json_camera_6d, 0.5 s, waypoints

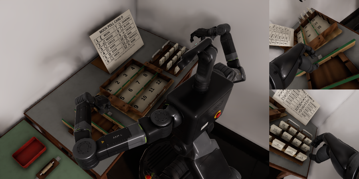R 431 -338 1569, -20 50 84, -77 -61 18, 30, tips 15 24 124, 24 70 125, 6 69 125, -10 40 66, -22 39 60. L -176 123 1288, 0 64 77, -60 61 -51, 24, tips 15 -27 124, 24 -67 126, 6 -66 126, -10 -40 66, -21 -39 60. Base. Camera 1150, 1 -64 -77
{"right": {"position": [0.431, -0.338, 1.569], "rotation": [-0.605, 0.612, -0.510, -0.771, -0.611, 0.180], "gripper": 0.030, "thumb": [0.015, 0.024, 0.124], "index": [0.024, 0.070, 0.125], "middle": [0.006, 0.069, 0.125], "ring": [-0.010, 0.040, 0.066], "little": [-0.022, 0.039, 0.060]}, "left": {"position": [-0.176, 0.123, 1.288], "rotation": [0.799, 0.465, -0.382, -0.602, 0.613, -0.512], "gripper": 0.024, "thumb": [0.015, -0.027, 0.124], "index": [0.024, -0.067, 0.126], "middle": [0.006, -0.066, 0.126], "ring": [-0.010, -0.040, 0.066], "little": [-0.021, -0.039, 0.060]}, "base": [0.000, 0.000, 0.000]}

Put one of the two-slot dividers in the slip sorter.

{"right": {"position": [0.431, -0.338, 1.569], "rotation": [-0.605, 0.611, -0.510, -0.771, -0.611, 0.181], "gripper": 0.030, "thumb": [0.015, 0.024, 0.124], "index": [0.024, 0.070, 0.125], "middle": [0.006, 0.069, 0.125], "ring": [-0.010, 0.040, 0.065], "little": [-0.021, 0.039, 0.060]}, "left": {"position": [-0.175, 0.157, 1.331], "rotation": [0.797, 0.466, -0.384, -0.604, 0.612, -0.512], "gripper": 0.023, "thumb": [0.015, -0.028, 0.124], "index": [0.024, -0.066, 0.126], "middle": [0.006, -0.065, 0.126], "ring": [-0.010, -0.040, 0.065], "little": [-0.021, -0.039, 0.059]}, "base": [0.000, 0.000, 0.000]}
